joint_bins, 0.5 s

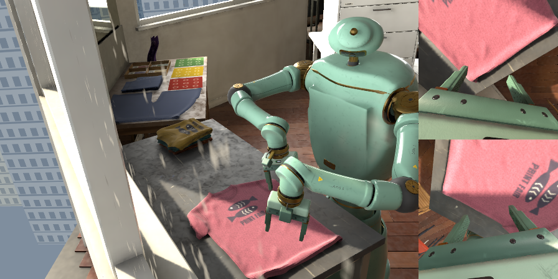R joints 95 9 -93 96 118 -92 73, 420 59 935, -6 18 -98, 64 -75 -17, 88. L joints 71 37 -53 87 114 -126 -56, 558 231 933, 4 -10 -99, -64 77 -10, 88. Torso joints 300. Base. Camera 1080 864 1676, -39 -80 -47, -88 47 -8

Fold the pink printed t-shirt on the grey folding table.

134 169 136 146 147 97 52 213 147 142 102 157 148 126 223 213 128 128 128 128
